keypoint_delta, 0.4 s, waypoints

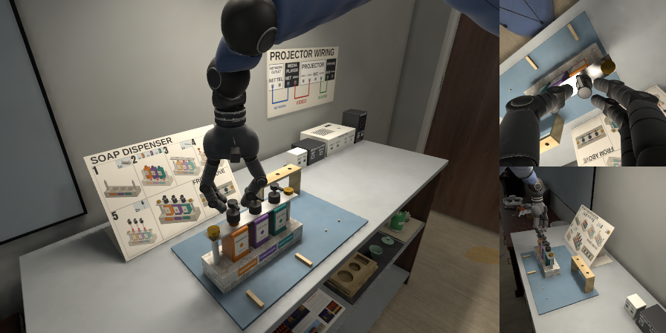R -45 312 500, -2 100 3, -100 -2 -9, 29, tips 0 -27 177, 15 26 178, -15 25 178. Base. Camera 1341, -1 42 91, 100 3 0

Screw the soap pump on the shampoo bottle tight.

R497500494510500501492500498t500495500i500504500m500505500 B500500500
